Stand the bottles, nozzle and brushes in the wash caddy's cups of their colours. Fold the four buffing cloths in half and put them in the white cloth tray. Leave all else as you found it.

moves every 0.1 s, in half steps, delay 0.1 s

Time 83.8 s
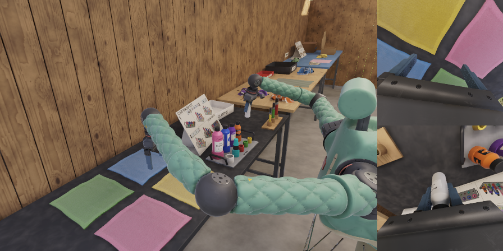C523 R593652653483598513440500420036e718645663 L454652500500600500468500405110e514613389

R518488391
R502488392
R486490390e462424508
R471492395e447408506
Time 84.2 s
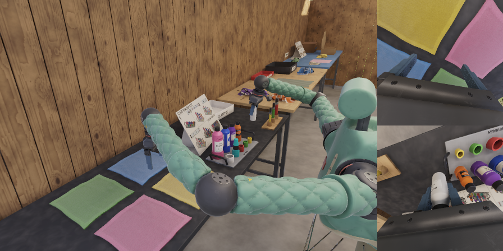C523 R596650632483598513440500420036e717640664 L454651500500600500468500405110e514613389

R456494391e427394504
R443492397500498500500e415382500
R439494409e410388494
R436494413e403390486
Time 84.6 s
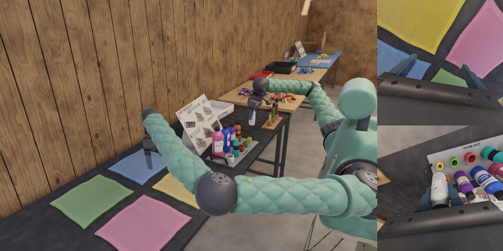C523 R588649611484598513440501420036e705620665 L454652500500600500468500405110e514613389

R436494413e400396481
R436494413e393400474
R434492412e390406469
R434494412e386416464
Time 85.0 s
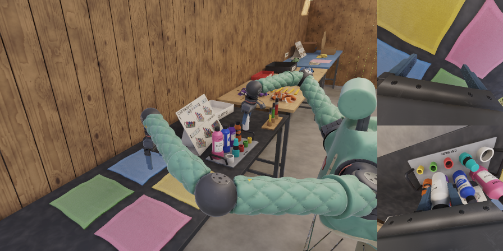C523 R575648594484598513440501420036e686599661 L454652500500600500468500405110e514612389

R435494411e385424458
R435494414e387430454
R436494413e386438449
R435500414e384448446
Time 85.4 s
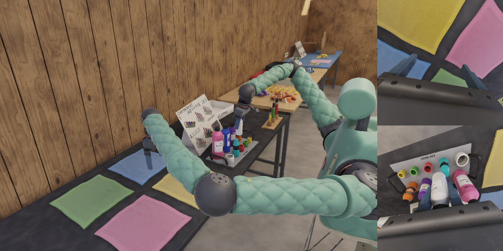C523 R561648576484598513440501420036e664582653 L454652500500600500468500405110e514612389

R438510419e390460447
R456544443e407486463
R473574470e428514485
R490584492e447528496
